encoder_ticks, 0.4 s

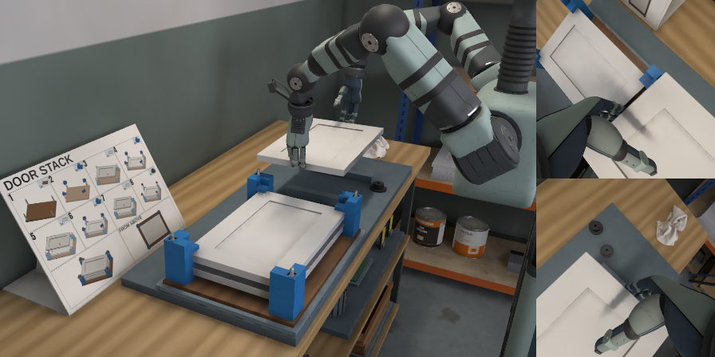R joints 139 39 37 90 62 -41 53, 513 -266 233, 11 72 -68, -8 -68 -73, 81, tips 12 -10 103, 18 88 105, 4 91 105, -10 90 102. L joints 140 8 35 94 27 -45 98, 516 40 228, 8 -73 -68, 7 -68 73, 81, tips 13 10 103, 18 -89 104, 3 -92 105, -11 -91 102. Torso joints 705. Base. Camera 36 1260 716, 38 -83 -41, -90 -43 3
3629,2494,2465,3077,2750,1580,2655,81,12,-10,103,18,88,105,4,91,105,-10,90,102,3636,2140,2444,3120,2350,1539,3168,81,13,10,103,18,-89,104,3,-92,105,-11,-91,102,705,0,0,2048

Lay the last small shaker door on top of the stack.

3581,2433,2606,3172,2691,1633,2880,72,12,-10,103,17,79,107,3,68,106,-10,76,105,3689,2262,2351,3190,2334,1549,3057,73,13,10,104,17,-79,107,3,-67,106,-11,-74,105,705,0,0,2048
